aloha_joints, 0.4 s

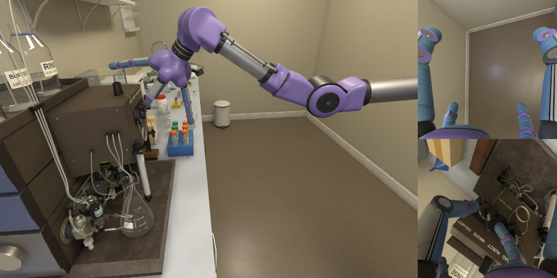R joints 77 10 46 26 -101 -58, 910 -443 333, 59 -24 -77, 24 96 -11, 48, tips 0 -34 179, 146 0 158, 0 34 179, -146 0 157. L joints 43 102 98 -133 117 -93, 465 678 548, 59 29 -75, 54 -83 10, 195, tips 0 110 179, 110 0 179, 0 -110 179, -110 0 179. Camera 781 258 552, -7 -88 -48, -100 9 -3
[0.742, 1.785, 1.712, -2.324, 2.035, -1.618, 1.00, 0.000, 0.110, 0.179, 0.110, 0.000, 0.179, 0.000, -0.110, 0.179, -0.110, 0.000, 0.179, 1.338, 0.183, 0.805, 0.453, -1.770, -1.004, 0.25, 0.000, -0.034, 0.179, 0.146, 0.000, 0.158, 0.000, 0.034, 0.179, -0.146, 0.000, 0.157]

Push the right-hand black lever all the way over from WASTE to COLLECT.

[0.741, 1.787, 1.713, -2.321, 2.033, -1.617, 1.00, 0.000, 0.110, 0.179, 0.110, 0.000, 0.179, 0.000, -0.110, 0.179, -0.110, 0.000, 0.179, 1.390, 0.207, 0.725, 0.439, -1.716, -1.050, 0.25, 0.000, -0.034, 0.179, 0.146, 0.000, 0.158, 0.000, 0.034, 0.179, -0.146, 0.000, 0.157]
